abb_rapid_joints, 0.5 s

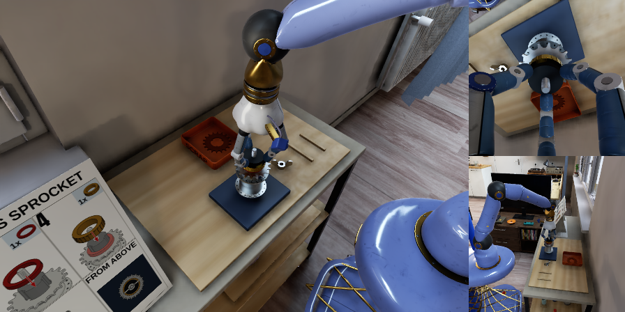R joints 16 19 33 102 -11 61 1, 486 84 160, 1 1 -100, 94 34 1, 39, tips 0 -28 147, 23 13 147, -25 14 147. Torso joints 405. Camera 311 477 635, 32 -58 -75, -86 -51 2
MoveAbsJ [16.2,19.3,32.9,102.4,-11.3,61.2,0.7], vmax, fine, tool0;
g_MoveTo 38.7;
Set_thumb [0.0,-27.6,147.0];
Set_index [22.7,13.4,147.0];
Set_middle [-24.7,13.5,146.7];
Set_torso [405.1];

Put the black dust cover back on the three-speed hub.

MoveAbsJ [17.2,16.6,33.5,100.1,-9.8,65.2,-2.3], vmax, fine, tool0;
g_MoveTo 53.1;
Set_thumb [0.0,-35.5,147.1];
Set_index [29.9,17.2,147.0];
Set_middle [-30.5,16.7,146.8];
